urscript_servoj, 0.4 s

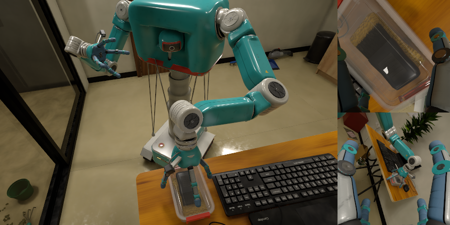R joints 28 20 -4 121 103 -78 46, 365 -72 249, -11 99 -7, 99 11 9, 126, tips 0 -73 123, 72 0 123, 0 72 123, -72 0 123. L joints 49 49 -36 91 -134 95 -9, 562 357 42, 26 19 -95, 71 -70 6, 126, tips 0 73 123, 96 0 109, 0 -73 123, -96 0 109. Torso joints 345. Camera 804 476 565, -60 -43 -67, -54 84 -4
servoj([0.4810, 0.3547, -0.0645, 2.1075, 1.7936, -1.3563, 0.8101]) # right
rq_move(0) # right
set_thumb([0.000, -0.073, 0.123]) # right
set_index([0.072, 0.000, 0.123]) # right
set_middle([0.000, 0.072, 0.123]) # right
set_ring([-0.072, 0.000, 0.123]) # right
servoj([0.8532, 0.8541, -0.6275, 1.5830, -2.3315, 1.6626, -0.1554]) # left
rq_move(0) # left
set_thumb([0.000, 0.073, 0.123]) # left
set_index([0.096, 0.000, 0.109]) # left
set_middle([0.000, -0.073, 0.123]) # left
set_ring([-0.096, 0.000, 0.109]) # left
set_torso([0.345])

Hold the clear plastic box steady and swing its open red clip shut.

servoj([0.8521, 0.8523, -0.6293, 1.5812, -2.3342, 1.6596, -0.1551]) # left
set_thumb([0.000, 0.068, 0.123]) # left
set_middle([0.000, -0.068, 0.123]) # left
